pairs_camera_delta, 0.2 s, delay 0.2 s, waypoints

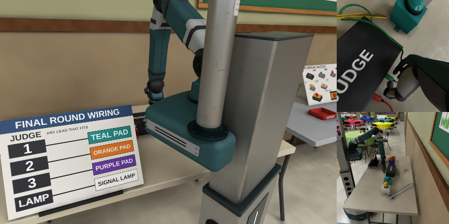R -102 83 1088, -61 78 17, 75 49 44, 13, tips 18 27 107, 17 67 107, 7 44 73. Base. Camera 583, 4 -91 -41

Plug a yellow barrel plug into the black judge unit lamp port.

position x=+10 y=-24 z=-25 rotation rx=+0.0 ry=+0.1 rz=+0.0 grip=-1 thumb thumb_x=+0 thumb_y=+1 thumb_z=-1 index index_x=+0 index_y=-1 index_z=+1 middle middle_x=+0 middle_y=+0 middle_z=+1 | base forward=+0 left=+0 turn_left=+0.0
